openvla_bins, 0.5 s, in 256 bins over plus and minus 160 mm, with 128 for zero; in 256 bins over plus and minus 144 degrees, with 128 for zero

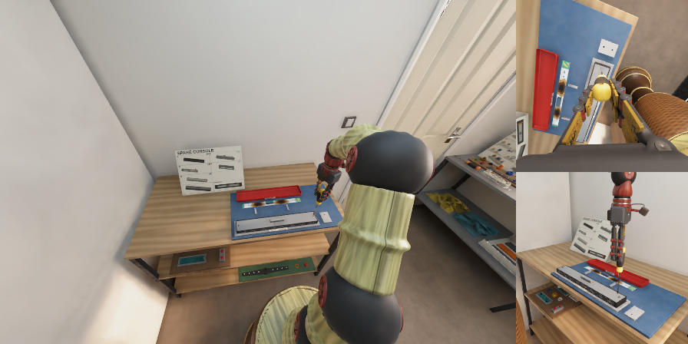R 310 115 857, 0 74 67, 48 59 -65, 30. Camera 901, 0 -74 -67

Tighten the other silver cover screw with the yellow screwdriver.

130 129 132 128 135 134 0
